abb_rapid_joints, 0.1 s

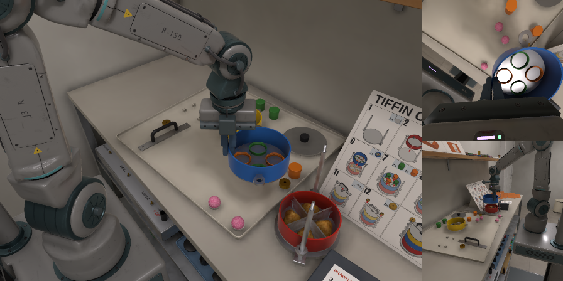R joints -35 -1 -47 125 -1 55 -58, 394 -73 194, 0 0 -100, 73 -69 0, 3. Torso joints 515. Base. Camera 55 -482 668, 45 62 -64, 79 -62 -5
MoveAbsJ [-34.6,-1.2,-46.6,125.5,-0.8,55.3,-58.1], vmax, fine, tool0;
g_MoveTo 3.1;
Set_torso [514.9];
Set_base [0.0,0.0,0.0];

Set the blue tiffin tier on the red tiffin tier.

MoveAbsJ [-30.4,1.5,-49.5,117.3,0.8,61.4,-55.0], vmax, fine, tool0;
g_MoveTo 0.0;
